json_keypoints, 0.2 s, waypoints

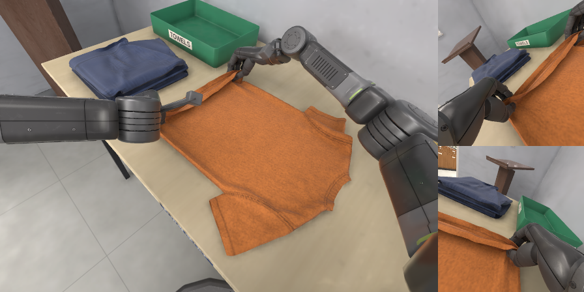R 722 -231 27, 9 35 -93, 87 43 24, 0, tips 15 48 122, 22 58 126, 3 56 124, -12 52 121, -27 54 109. L 583 11 26, 25 -13 -96, -96 -16 -23, 0, tips 16 -47 121, 20 -60 126, 4 -55 124, -12 -53 121, -28 -54 109. Base. Head -14 43. Camera 161 -22 447, 58 -18 -80, -24 -97 4
{"right": {"points": [711.2, -272.8, 139.5, 713.1, -235.5, 25.0, 730.6, -227.0, 29.8], "thumb": [15.1, 47.5, 121.5], "index": [21.9, 58.4, 126.0], "middle": [3.4, 56.0, 124.2], "ring": [-12.5, 51.6, 121.4], "little": [-27.2, 53.5, 109.1]}, "left": {"points": [553.1, 26.8, 140.6, 573.4, 9.2, 23.2, 592.6, 12.4, 27.8], "thumb": [15.6, -46.8, 120.9], "index": [20.2, -59.9, 125.6], "middle": [3.8, -55.3, 124.1], "ring": [-12.4, -52.6, 121.3], "little": [-28.0, -54.0, 109.3]}, "base": [0.0, 0.0, 0.000], "head": [-0.250, 0.749]}

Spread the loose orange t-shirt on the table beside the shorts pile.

{"right": {"points": [713.7, -271.0, 138.7, 716.1, -233.3, 24.4, 733.5, -224.8, 29.3], "thumb": [18.4, 66.8, 111.8], "index": [19.9, 40.9, 119.0], "middle": [4.4, 50.0, 121.7], "little": [-27.1, 53.5, 109.1]}, "left": {"points": [555.2, 28.1, 140.4, 576.0, 11.0, 23.1, 595.2, 14.2, 27.7], "thumb": [18.1, -64.7, 111.8], "index": [20.0, -42.9, 119.0], "middle": [4.5, -49.5, 121.2], "ring": [-12.4, -52.9, 121.3], "little": [-27.9, -54.5, 109.3]}}
